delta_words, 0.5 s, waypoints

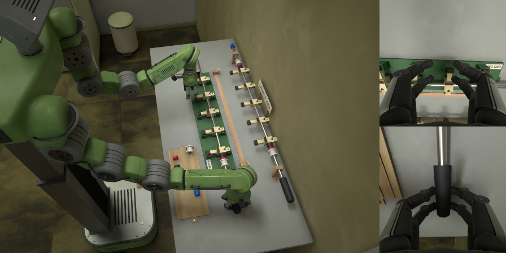R 179 1183 421, 0 100 1, 99 0 17, 24, tips 19 -19 146, 18 21 146, -18 21 146, -18 -19 146. L -10 1115 981, -1 100 0, -18 -1 98, 38, tips 19 27 146, 18 -27 147, -18 -27 147, -18 27 147. Base. Camera 1231, -1 82 57, 100 1 0

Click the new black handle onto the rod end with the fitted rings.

R left 2 away 14 tipaway 1 close 15t500527487i500460477m500461479r500537480 L right 0 tipaway 0 close 1t500499500i500500500m500500500r500500500 B500499499
